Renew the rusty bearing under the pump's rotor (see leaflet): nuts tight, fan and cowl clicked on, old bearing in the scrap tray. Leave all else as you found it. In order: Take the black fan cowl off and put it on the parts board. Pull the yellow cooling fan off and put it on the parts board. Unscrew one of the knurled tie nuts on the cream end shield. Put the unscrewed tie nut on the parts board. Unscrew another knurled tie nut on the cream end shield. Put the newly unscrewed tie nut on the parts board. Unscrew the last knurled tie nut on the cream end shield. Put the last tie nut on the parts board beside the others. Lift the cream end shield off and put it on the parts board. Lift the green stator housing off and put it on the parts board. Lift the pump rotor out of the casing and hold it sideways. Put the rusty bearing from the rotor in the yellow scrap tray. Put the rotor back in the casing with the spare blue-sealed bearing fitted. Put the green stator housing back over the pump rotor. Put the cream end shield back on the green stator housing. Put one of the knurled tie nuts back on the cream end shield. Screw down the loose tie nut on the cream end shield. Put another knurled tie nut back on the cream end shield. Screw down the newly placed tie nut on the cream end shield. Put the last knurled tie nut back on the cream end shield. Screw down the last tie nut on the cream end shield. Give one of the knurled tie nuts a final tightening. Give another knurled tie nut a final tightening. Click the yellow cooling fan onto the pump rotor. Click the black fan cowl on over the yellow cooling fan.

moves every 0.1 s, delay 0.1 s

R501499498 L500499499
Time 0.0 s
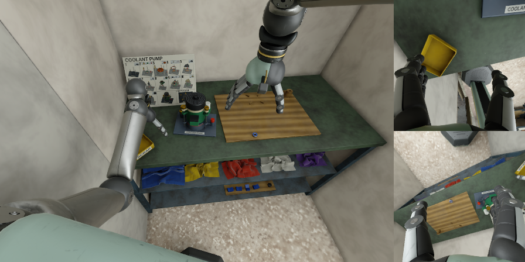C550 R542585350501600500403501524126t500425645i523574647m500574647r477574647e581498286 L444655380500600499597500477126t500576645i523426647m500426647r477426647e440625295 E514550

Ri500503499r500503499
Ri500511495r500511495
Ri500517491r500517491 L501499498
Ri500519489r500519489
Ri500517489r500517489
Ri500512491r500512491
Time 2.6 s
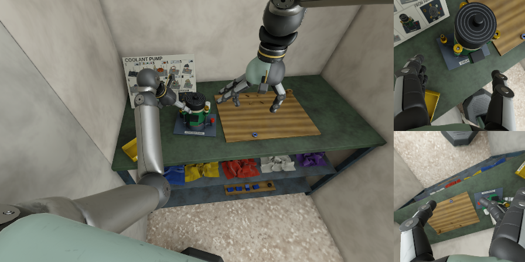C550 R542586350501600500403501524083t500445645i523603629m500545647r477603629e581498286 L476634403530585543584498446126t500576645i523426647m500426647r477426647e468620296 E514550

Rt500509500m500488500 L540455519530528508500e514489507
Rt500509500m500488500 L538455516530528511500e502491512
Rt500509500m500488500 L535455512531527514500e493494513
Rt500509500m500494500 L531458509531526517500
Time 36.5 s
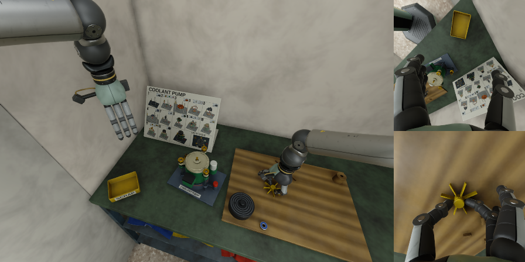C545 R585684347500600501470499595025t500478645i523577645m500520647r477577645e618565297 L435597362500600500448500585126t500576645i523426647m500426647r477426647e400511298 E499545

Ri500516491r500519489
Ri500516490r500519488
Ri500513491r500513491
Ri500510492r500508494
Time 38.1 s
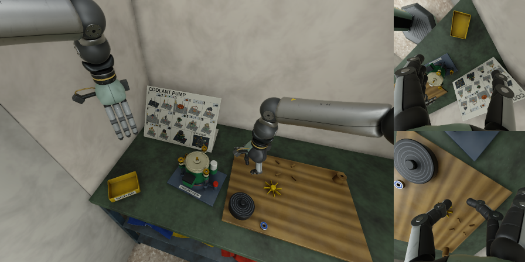C545 R554658358500600500472500596029t500475645i523603629m500522647r477603629e602555311 L435597362500600500448500585126t500576645i523426647m500426647r477426647e400511297 E499545

R453480515e458492519
R453482515500501500500e454486518
R454483515e452487515
R455484515500501500500e452493512
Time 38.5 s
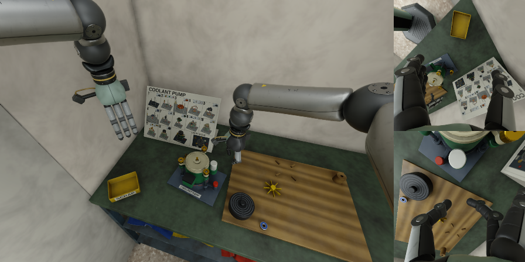C545 R533650365500600500474500597029t500475645i523603629m500522647r477603629e584551319 L435597362500600500448500585126t500576645i523426647m500426647r477426647e400511297 E499545

R456485515e451497509
R459488513e452499506
R467493510500500501500
R479499506
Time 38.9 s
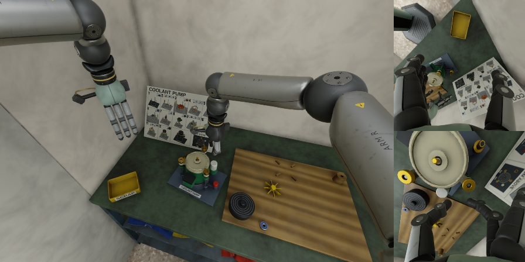C545 R514644372500600500475500597029t500475645i523603629m500522647r477603629e564548322 L435597362500600500448500585126t500576645i523426647m500426647r477426647e400511297 E499545

R489501503
hold
hold
hold
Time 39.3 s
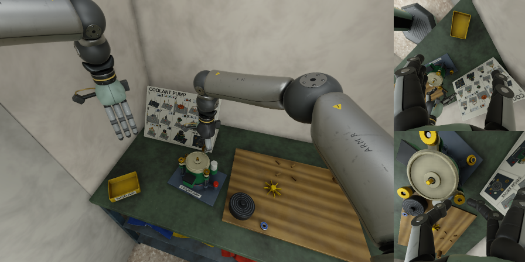C545 R507644374500600500475500597029t500475645i523603629m500522647r477603629e556549323 L435597362500600500448500585126t500576645i523426647m500426647r477426647e400511297 E499545

hold
hold
hold
R502500498
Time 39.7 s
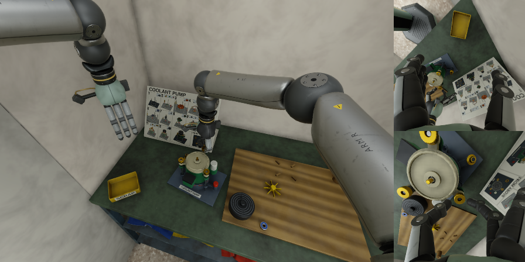C545 R508644374500600500475500597029t500475645i523603629m500522647r477603629e556549323 L435597362500600500448500585126t500576645i523426647m500426647r477426647e400511297 E499545

hold
hold
Rm500499500
R500499499t500503500m500496500
Rt500504500m500495500
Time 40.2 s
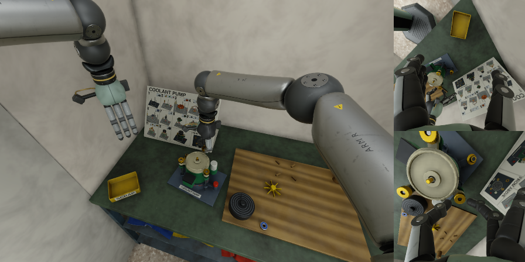C545 R508644374500600500475500597029t500475645i523603629m500522647r477603629e557549323 L435597362500600500448500585126t500576645i523426647m500426647r477426647e400511297 E499545

R500499499t500504500m500495500
R501500499t500504500
R501504498t500500501
R501507498500497500500t500503499i500499501m500494498r500498501
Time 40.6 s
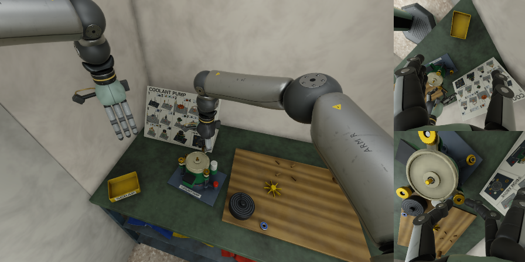C545 R507644374500600500475500597020t500479645i523603629m500517647r477603629e556549323 L435597362500600500448500585126t500576645i523426647m500426647r477426647e400511297 E499545

R501505498500478500500t500501500i500499500m500499500r500500499
R500502497500457500500m500498500r500501500
R500502497500448500500t500504499i500499501m500494498r500499501e490490499
R500501497500446500500t500505499i500499501m500491497
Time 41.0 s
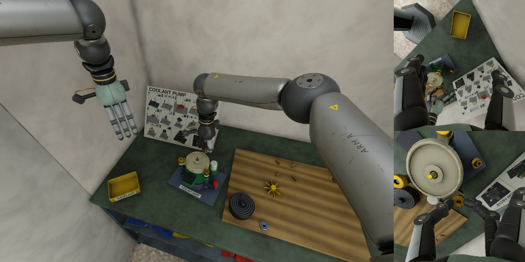C545 R507646374500600500445500584018t500480645i523600631m500516646r477602629e555549323 L435597362500600500448500585126t500576645i523426647m500426647r477426647e400511297 E499545

R500500497501446501500i500498501m500490497r500495504
R501500497501446501500t500506498i500496503m500490496r500494505
R501500497500446500500i500496503m500490497r500494505
R501500497500447500500i500493505r500494505e492497499
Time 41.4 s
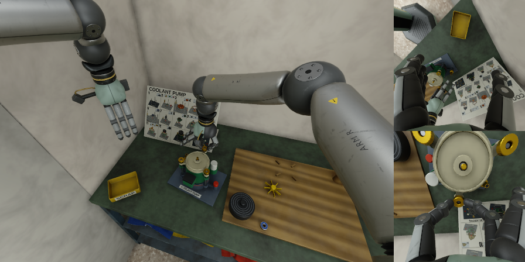C545 R507646374500600500402500518017t500480645i523597634m500515646r477598633e553543322 L435597362500600500448500585126t500576645i523426647m500426647r477426647e400511297 E499545

R501500498500447501500r500493505e497502500
R501500498500446501500t500505499i500494504m500493498r500493504e498503500
R501500498500446500500e496502500
R501500498501446500500e498505501
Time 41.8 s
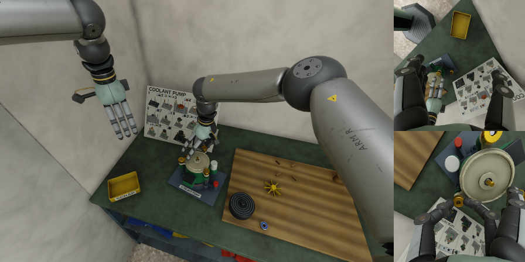C545 R507646374500600500419500442017t500480645i523591638m500515646r477590638e552541322 L435597362500600500448500585126t500576645i523426647m500426647r477426647e400510297 E499545

R501500498501446501500r500501500
R501500498500447501500e497503500
R501500498500447500500e495505500
R501500498500446500500e496503500
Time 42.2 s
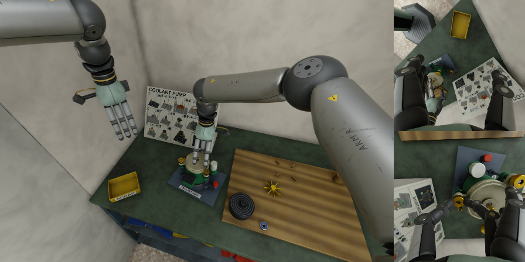C545 R508646374500600500486500401017t500480645i523589639m500515646r477589639e553541322 L435597362500600500448500585126t500576645i523426647m500426647r477426647e400511298 E499545

R500500498500446501500e496502500
R500500498500446501500e499506501
R500500498501447500500e499506501
R500501498501446500500
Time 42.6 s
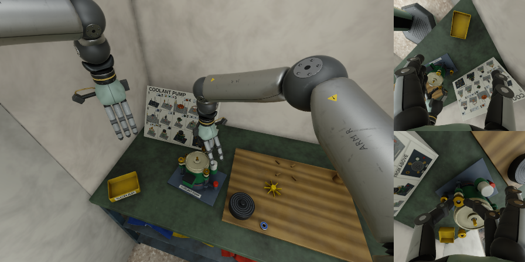C545 R508646374500600500562500422017t500480645i523589639m500515646r477589639e553541322 L435597362500600500448500585126t500576645i523426647m500426647r477426647e400511297 E499545

R500500498500446501500e494500499
R500500498500446501500e496504500
R500500498500447501500e498508501
R500500498500446500500m500491496r500499500
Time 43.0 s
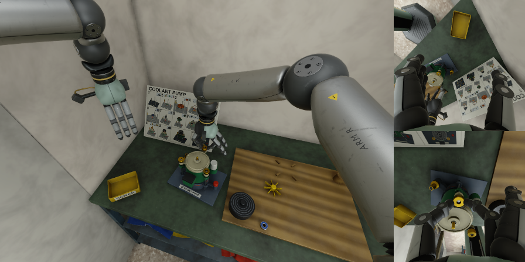C545 R508645374500600500600500490018t500481645i523589639m500516646r477589639e553540322 L435597362500600500448500585126t500576645i523426647m500426647r477426647e400510297 E499545

R500501498501445500500t500504499m500491497
R499500498501449501500
R499494497500469501500
R500490497r500501500
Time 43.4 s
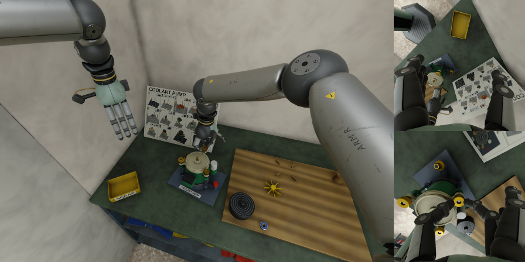C545 R508646375500600500577500564017t500481645i523589639m500516646r477588640e551537321 L435597362500600500448500585126t500576645i523426647m500426647r477426647e400511297 E499545

R500491498500498500500t500504498
Rt500499501i500513490m500503501r500512491
Rt500498501r500513490
Ri500512491
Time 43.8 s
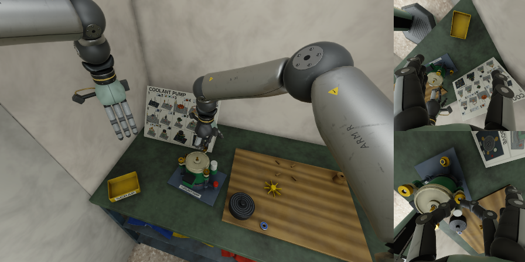C545 R508643374500600500570500572007t500485644i523591638m500509644r477591638e550535320 L435597362500600500448500585126t500576645i523426647m500426647r477426647e400511297 E499545

hold
hold
R502500499500515500500
R502501499500536500500
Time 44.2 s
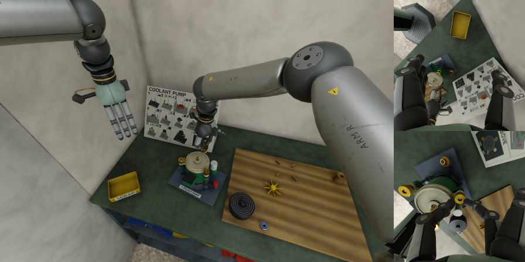C545 R508643374500600500570500571015t500483645i523603629m500516647r477602630e550535320 L435597362500600500448500585126t500576645i523426647m500426647r477426647e400511297 E499545

R502501499500548500500
R502500498500551500500
R502499498500552500500
R502499498500552500500
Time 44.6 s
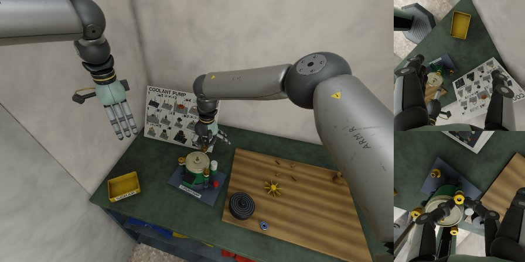C545 R508644374500600500599500516015t500483645i523603629m500516647r477602629e554540322 L435597362500600500448500585126t500576645i523426647m500426647r477426647e400511297 E499545

R502500498499551499500
R501499498499551499500
R500499498500550500500
R501499498500551500500
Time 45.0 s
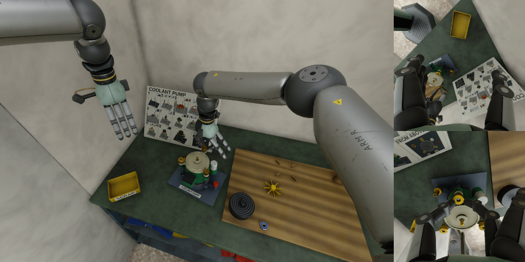C545 R508644374500600500581500442015t500483645i523603629m500516647r477602629e555546322 L435597362500600500448500585126t500576645i523426647m500426647r477426647e400511297 E499545

R501499498500552500500e498507500
R501499498500551500500e494499500
R501499498499551500500e494500500 Le503502504
R500500498500551500500e494503500
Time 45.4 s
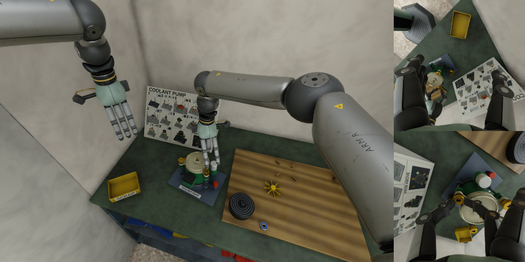C545 R508645374500600500517500401015t500483645i523603629m500516647r477602629e557550323 L435599362500600500448500585126t500576645i523426647m500426647r477426647e400511297 E499545

R500500498500551499500e495503500 Le503505502
R501498500500552500500e494500500
R501501498499551500500e495503500 Le505504501
R501498499500551500500e496500499
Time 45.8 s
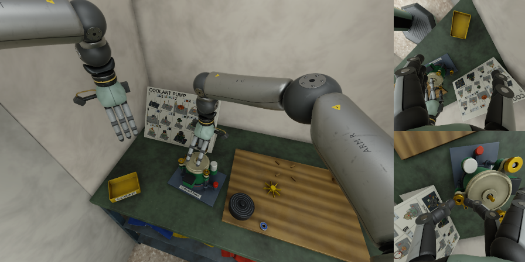C545 R507646374500600500444500417015t500483645i523603629m500516647r477602629e556550323 L435599362500600499448501585126t500576645i523426647m500426647r477426647e400512298 E499545

R501500498500551499500e495504500
R501496500500552500500e496500500
R501499498500551500500e496500500
R502501498500551500500e497504499
